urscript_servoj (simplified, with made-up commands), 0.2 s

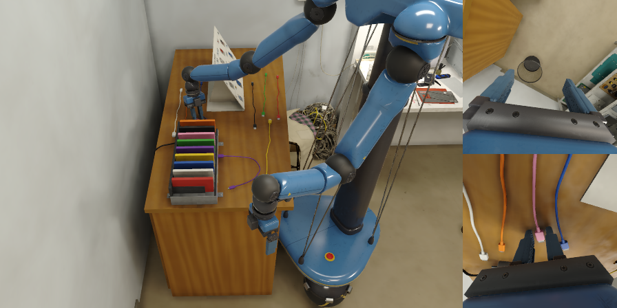R joints 45 38 37 10 -87 -139, 465 -548 766, -1 26 -97, -100 -4 0, 25. L joints 10 25 90 0 -115 -10, 565 297 928, 0 0 -100, 0 100 0, 94. Torso joints 699. Base. Camera 923 887 1915, -30 -67 -68, -91 42 -1
right: servoj([0.7897, 0.6603, 0.6543, 0.1761, -1.5106, -2.4334])
right: rq_move(188)
left: servoj([0.1667, 0.4407, 1.5687, -0.0001, -2.0083, -0.1667])
left: rq_move(0)
set_torso([0.699])
set_base([0.000, 0.000, 0.0000])

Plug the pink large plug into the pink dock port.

right: servoj([0.7894, 0.6641, 0.6471, 0.1764, -1.5078, -2.4339])
right: rq_move(255)
set_base([0.000, 0.000, -0.0002])
